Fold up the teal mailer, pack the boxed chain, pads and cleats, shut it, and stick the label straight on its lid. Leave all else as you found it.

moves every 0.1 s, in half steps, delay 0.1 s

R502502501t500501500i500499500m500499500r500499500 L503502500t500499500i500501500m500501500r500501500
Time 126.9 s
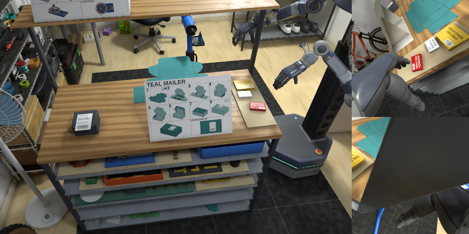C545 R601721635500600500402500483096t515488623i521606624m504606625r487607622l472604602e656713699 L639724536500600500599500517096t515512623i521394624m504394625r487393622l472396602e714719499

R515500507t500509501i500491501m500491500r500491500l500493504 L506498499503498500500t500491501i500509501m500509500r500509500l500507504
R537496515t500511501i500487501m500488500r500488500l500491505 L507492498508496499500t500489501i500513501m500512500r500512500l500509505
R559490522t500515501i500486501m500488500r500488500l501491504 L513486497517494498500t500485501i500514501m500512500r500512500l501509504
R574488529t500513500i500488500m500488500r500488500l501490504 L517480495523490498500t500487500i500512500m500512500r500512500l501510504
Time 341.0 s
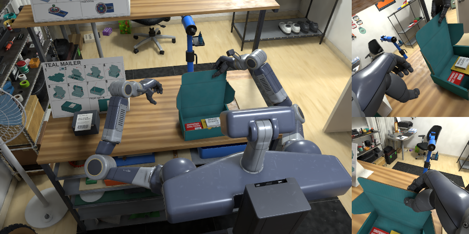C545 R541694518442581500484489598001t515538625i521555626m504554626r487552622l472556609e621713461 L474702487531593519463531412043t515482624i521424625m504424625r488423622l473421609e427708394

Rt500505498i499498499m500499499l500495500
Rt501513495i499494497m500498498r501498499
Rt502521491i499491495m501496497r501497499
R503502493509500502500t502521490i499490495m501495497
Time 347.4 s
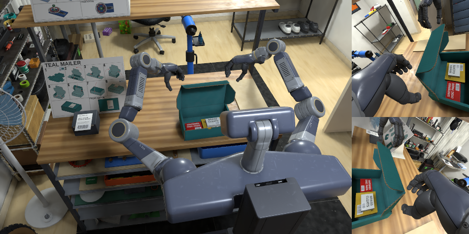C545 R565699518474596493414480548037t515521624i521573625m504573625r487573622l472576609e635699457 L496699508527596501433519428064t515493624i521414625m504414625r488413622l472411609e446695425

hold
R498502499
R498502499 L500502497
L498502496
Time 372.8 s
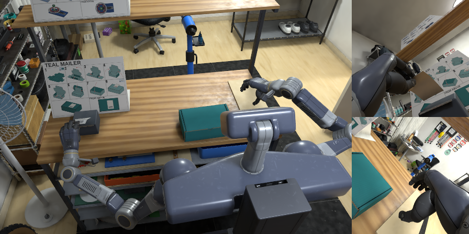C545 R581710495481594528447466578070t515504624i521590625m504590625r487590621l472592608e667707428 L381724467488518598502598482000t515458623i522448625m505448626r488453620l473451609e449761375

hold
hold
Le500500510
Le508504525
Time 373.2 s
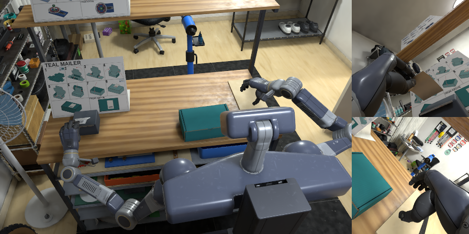C545 R581710495481594528447466578070t515504624i521590625m504590625r487590621l472592608e667708428 L381724467488518598502598482000t515458623i522448625m505448626r488453620l473451609e449761375

Le512506536
Le511506540
Le513504541
L501500498e513502541
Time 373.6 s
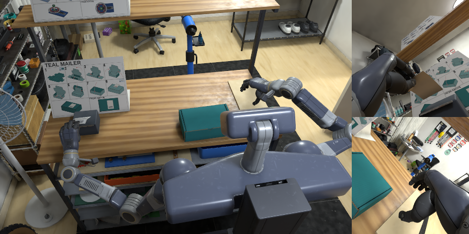C545 R581710495481594528447466578070t515504624i521590625m504590625r487590621l472592608e667708428 L381724467488518598502598483000t515458623i522448625m505448626r488453620l473451609e452762382

Le510498542
Lt503482493i498512495m500507496e510496542
Le509494543
Le509492543
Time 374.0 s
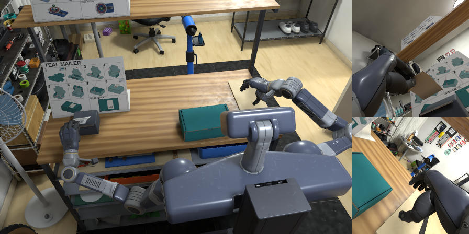C545 R581710495481594528447466578070t515504624i521590625m504590625r487590621l472592608e667707428 L381724467488518598502598483000t515458624i521447625m504448625r488453620l473451609e455763390

Le509490543
Le507486545
Le507482545
Le506480543
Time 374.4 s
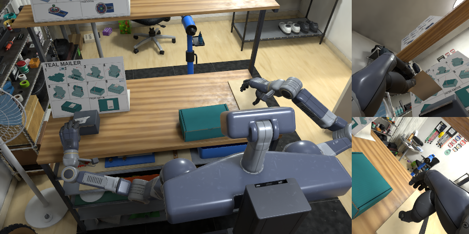C545 R581710495481594528447466578070t515504624i521590625m504590625r487590621l472592608e667708428 L381723467488517598502598483000t515457624i520447625m504448625r488454620l473451609e457761400

Le505478545
Le505474545
Le503470544
Le502468542
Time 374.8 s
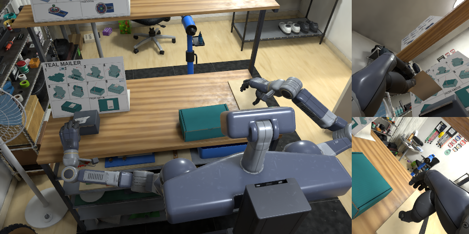C545 R581710495481594528447466578070t515504624i521590625m504590625r487590621l472592608e667707428 L381724467488517598502598483000t515457624i520447625m504448625r488454620l473451609e459756409

Le500464541
Li500514494e498460540
Le497458539
Le495456537
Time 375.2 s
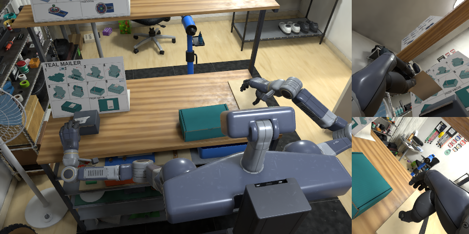C545 R581710495481594528447466578070t515504624i521590625m504590625r487590621l472592608e667707428 L381724467488517598502598483000t516458624i523448625m504448625r488454620l473451609e459747420

hold
Le497484510
hold
hold
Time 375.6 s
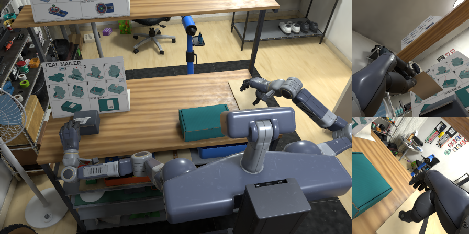C545 R581710495481594528447466578070t515504624i521590625m504590625r487590621l472592608e667707428 L381724467488518598502598483000t516458624i524448625m504448625r488454620l473451609e459743423

hold
Le501506496
Le503522484
Le501532473
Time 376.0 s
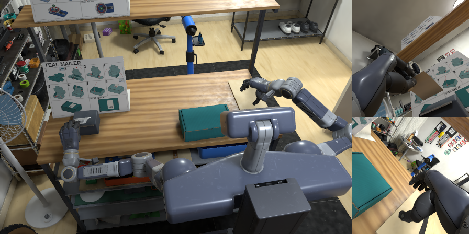C545 R581710495481594528447466578070t515504624i521590625m504590625r487590621l472592608e667707428 L381723467488518598502598482000t516458624i524448625m504448625r488454620l473451609e459744423

Le500534469
Le500532469
Le499530466
Le496528463
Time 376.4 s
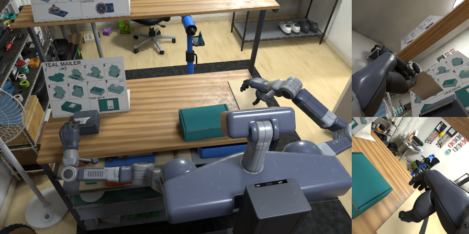C545 R581710495481594528447466578070t515504624i521590625m504590625r487590621l472592608e667707428 L381723467488518598502598482000t516458624i524448625m504448625r488454620l473451609e459753414

Le496524463
Le493522464
Le492520462
Le492516462
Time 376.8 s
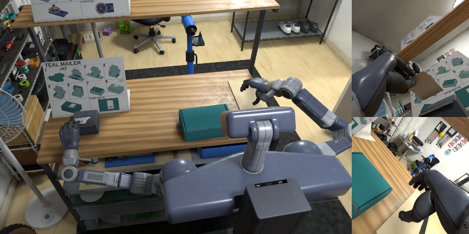C545 R581710495481594528447466578070t515504624i521590625m504590625r487590621l472592608e667708428 L381724467488518598502598482000t516458624i524448625m504448625r488454620l473451609e458759405

Le492512465
hold
hold
hold
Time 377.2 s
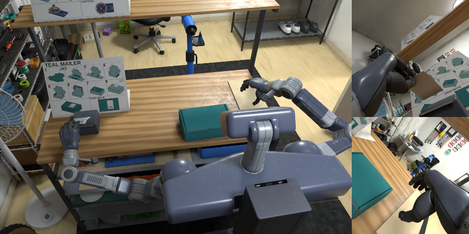C545 R581710495481594528447466578070t515504624i521590625m504590625r487590621l472592608e667707428 L381723467488518598502598482000t516458624i524448625m504448625r488454620l473451609e457761401

Rt500507500i500494500m500495500r500494500l500496501 L526496503497504500500
R500504497500498500500t500514500i500487500m500488500r500487500l500489501 L553492507492508501500
R497506497497492497500t500514500i500487500m500488500l500487500 L578486512486512501500
R494508501497488495500t500512500i500488500m500488500r500488500l500489500 L590482514484516500500
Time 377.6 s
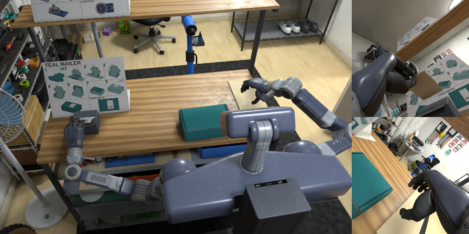C545 R581710495481594527446467577053t515513624i521581625m504582625r487581621l473583610e667708428 L389722468492522597501598478000t516458624i524448625m504448625r488454620l473451609e460763400

R493508502497488495500t500510500i500488500m500488500r500488500l500489500 L595482516483516502500e521518486
R493510499495486493500t500509500i500488500m500488500r500488500l500488500 L594484515483516502500
R493510499495486493500t500508500i500493500m500489500r500490500l500490500 L594484515483516502500
R492508501498488493500t500507500i500495500m500495500r500495500 L595482516484516500500
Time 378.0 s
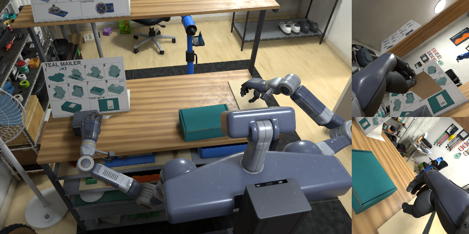C545 R579712495483596522436472572026t515526624i521566625m504567625r487567621l473569609e665708430 L410719472502535594497594465000t516458624i524448625m504448625r488454620l473451609e466767397

R492508501498488493500t500502500i500497500m500497500r500497500 L595484516484516500500
R493510499495486493500t500503500l500499500 L594486515486514501500
R493510499495486493500 L595488513486512501500
R492510501497486495500t500507498i500496499m500497499 L595490513489510501500
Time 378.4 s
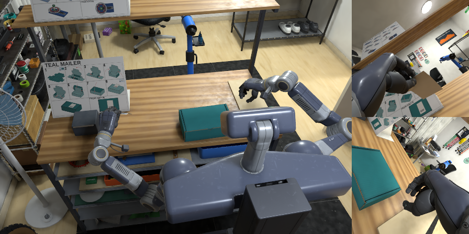C545 R577714496486597517428478566017t515530624i521562625m504563625r487563621l473565609e663707434 L431716475512546588492589455000t516458624i524448625m504448625r488454620l473451609e470770397

R492508501497486495500t500501500i500499500m500499500 L596492511493508499500t502483492i496514493
R493508499497488495500t500504499i500497499m500499500 L598496510496504499500
R491508498495488493500t499497501i500502500m500501500 L598500510
R491510498495486493500m500501500e486482517 L598502510502498501500
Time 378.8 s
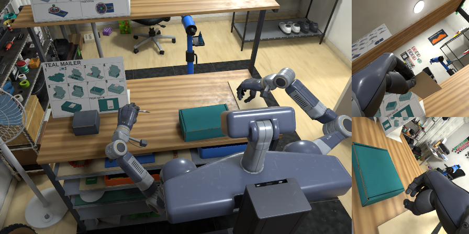C545 R576715496489598513421483559011t515534623i521560625m504561625r487563621l473565609e660707437 L453714478515550585490586451000t515458623i520448625m504448625r488454620l473451609e476772395

R492510501498486493500i500502501 L599506508503494500500i500513495
R492508501498488493500 L600508507506492499500
R490508500495488493500 L599512505507488501500
R490508500495486493500 L597514504510486500500
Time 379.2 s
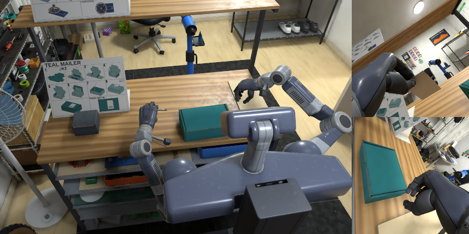C545 R574717496493599509415489551016t515531624i521562626m504562625r487563621l473565609e658705440 L475715480511548587492588452000t515458623i519448625m504448625r488454620l473451609e488777389

R491510498497486495500 L596514503511486499500
R493508499497488495500 L590516504511486499500
R493508499497490495500 L577514503510488500500
R493506499498492496500 L563510502509490502500
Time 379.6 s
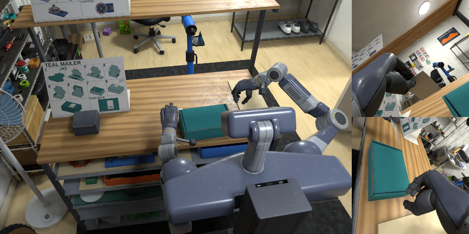C545 R572719497496600505410494543016t515531624i521562626m504562625r487563621l473565609e654705444 L495718482502542591498591459000t515458623i519448625m504448625r488454620l473451609e498780374

R493506499498492496500 L556510501507490501500
R493506499498492496500 L554512500507490501500
R494506498498494496500 L553512502507490501500
R494504498498494496500 L554510503508490499500
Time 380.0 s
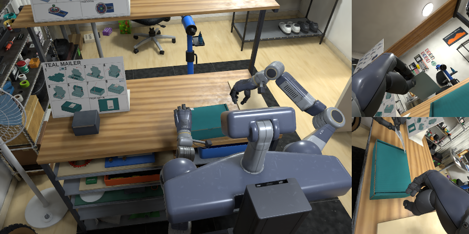C545 R571720497500600503407498537016t515531624i521562626m504562625r487563621l473565609e651704446 L510720482494536593500593464000t515458623i519448625m504448625r488454620l473451609e498780369

R494504498498492496500 L556508501508490499500
R493506499498490496500 L567512503508488499500
R490508500497490495500 L580514503508484499500
R490510500497488495500 L583516503511486499500
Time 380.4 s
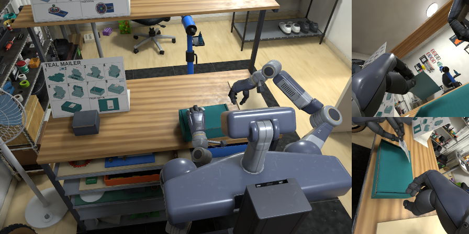C545 R570721497502600502405502531016t515531624i521562626m504562625r487563621l473565609e649704448 L522722483488531594503595469000t515458623i519448625m504448625r488454620l473451609e497780372

R490510500497486495500 L577520503510488500500t503483493i501514493m500506497
R491510498495486493500 L562526504507492501500
R490508500495488493500 L544530503
R491506498498492496500 L523534501
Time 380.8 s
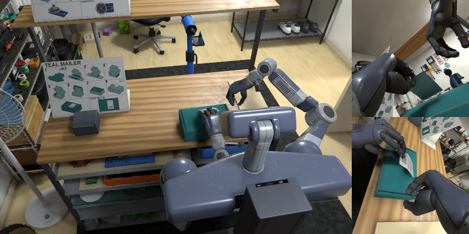C545 R568723497507600498403507521016t515531624i521562626m504562625r487563621l473565609e645703451 L538726485480525595505597475000t516458623i522448625m503448625r488454620l473451609e499779381

R494502498500496497500 L507534498t502483493i498512494m501506497
L501532496
L498532496
R500502497 L497524497
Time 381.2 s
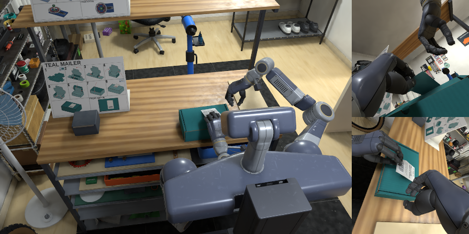C545 R567723497509600498402509518016t515531624i521562626m504562625r487563621l473565609e643703452 L540734484481525595505597475000t515458623i521448625m504448625r488454620l473451609e498779379

hold
L500504497
hold
hold
hold
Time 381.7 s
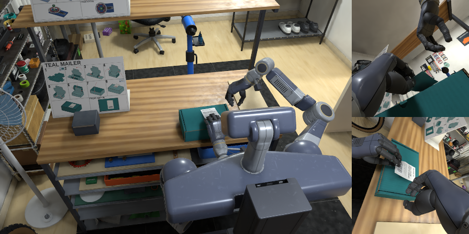C545 R567723497508600498402509518016t515531624i521562626m504562625r487563621l473565609e643703452 L540735484481525595505597475000t515458623i521448625m504448625r488454620l473451609e498779378

L497502497
R497500497 L496502499
Re496488502
Le501500506
hold
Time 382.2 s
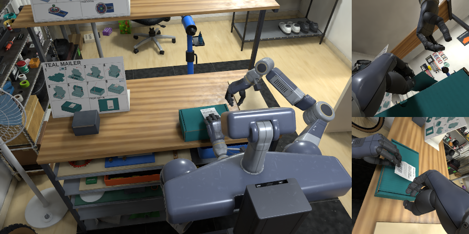C545 R567723497509600498402509518016t515531624i521562626m504562625r487563621l473565609e643702452 L540735484481526595505597475000t515458623i521448625m504448625r488454620l473451609e498780378

L498502496
R493506499
R475512503 L500504497500502500500
R451518506 L497506497500504500500
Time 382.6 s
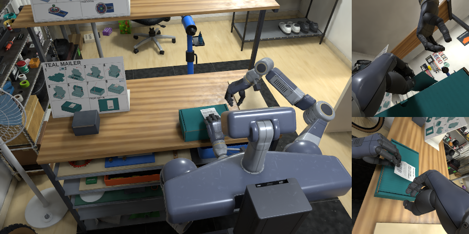C545 R566724498508600498402509519016t515531624i521562626m504562625r487563621l473565609e643702452 L540735484481525595505597475000t515458623i521448625m504448625r488454620l473451609e498780378

R429526512
R416532514
R413534515e436500528
R419534511e440498523
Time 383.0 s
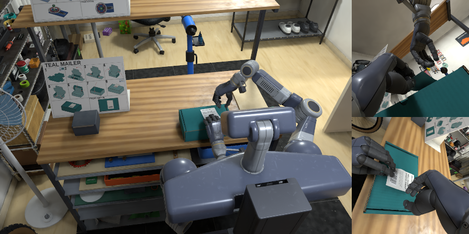C545 R548731501509600497402509518016t515531624i521562626m504562625r487563621l473565609e630703459 L539736484482526595504597475000t515458623i521448625m504448625r488454620l473451609e498780377

R442536505e457504514
R467536499
R487532497
R498526496
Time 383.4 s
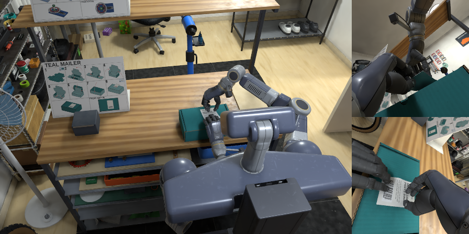C545 R540737502509600498402509518016t515531624i521562626m504562625r487563621l473565609e624705461 L539736484482526595504597475000t515458623i521448625m504448625r488454620l473451609e498780377

R501524493
R501522493
R502520494
Rt501500500i500503501
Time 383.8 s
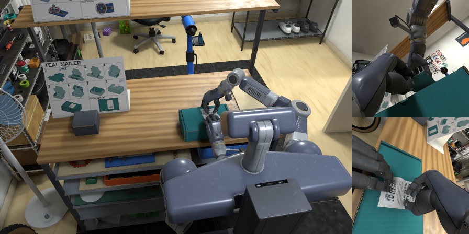C545 R539740502507600499402508519014t514531624i521559625m504561624r487563621l473565609e625708461 L540736484482526595504597475000t515458623i521448625m504448625r488454620l473451609e498779377

Ri500504501m500501501
R504518495500500497500
Rt502500501i501505502m499502502
Ri501506502
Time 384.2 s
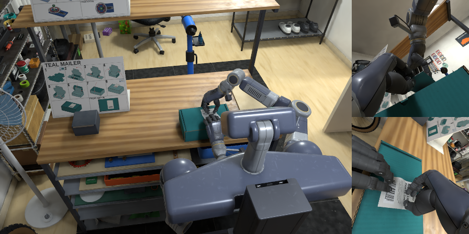C545 R539740502507600499402507519014t514531624i521559624m504561624r487563621l473565609e625708461 L540736484482526595504597475000t515458623i521448625m504448625r488454620l473451609e498779377

hold
Rt503500500i501506501
Ri501507501 L500502500
Rm500503501
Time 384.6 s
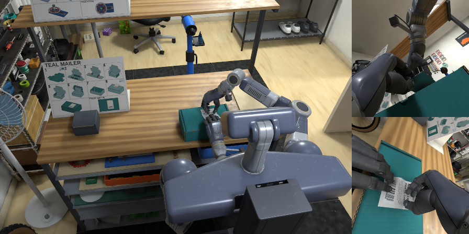C545 R539740502508600499402508519014t514532624i521561625m504561625r487563621l473565609e625708461 L540736484482525595504597475000t515458623i521448625m504448625r488454620l473451609e498779377

Rm500503502 L500502500
Rt504500500i500507502
Rm500503502
Lt502484494i499512495
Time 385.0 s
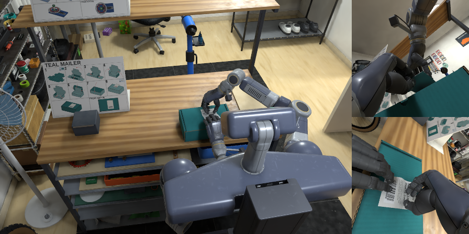C545 R539740502508600499402508519014t514532624i521561625m504561625r487563621l473565609e625708461 L540735484482525595504597475000t515458623i521448625m504448625r488454620l473451609e498779377

Rm500504502 L500500500t501492498i499506498m500503499
Rt505499501 L500498500t500501500i500499500m500499500
L500496500t500502500i500498500m500498500r500498500l500498500
Ri500507503 L500494500t500503500i500497500m500497500r500496500l500496500
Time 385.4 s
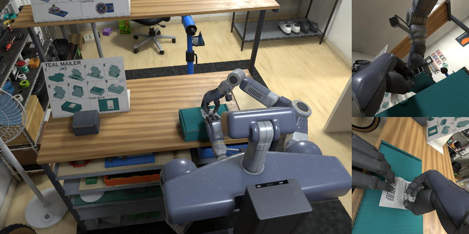C545 R539740502507600499402507519014t514532624i521561625m504562625r487563621l473565609e625708461 L540735484482526595504597475000t515459624i521447625m504447626r488454620l473451609e498779377

Ri500508503m500504503 L498494499t500503500i500496500m500496500r500495500l500495500
L500494497t501508500i500492500m500491500r500491500l500490500
Rt504498500 L499496494t501508499i500492500r500487501l499488500
L500498490t501508500r500488501l500490500
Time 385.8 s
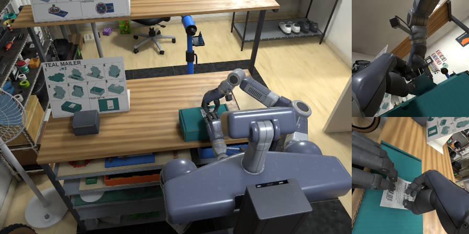C545 R539740501507600499402507519014t516532625i521561626m504562626r487563621l473565609e625708461 L540733484482525595504597475016t515470624i521440625m504438625r488443620l473440609e498779378

Rt502498500 L502500488t501504500l500494500
Ri500509502m500504502 L501500486t500500499
Ri500510501 L503500484
Rt500499500 L504498480t500495499
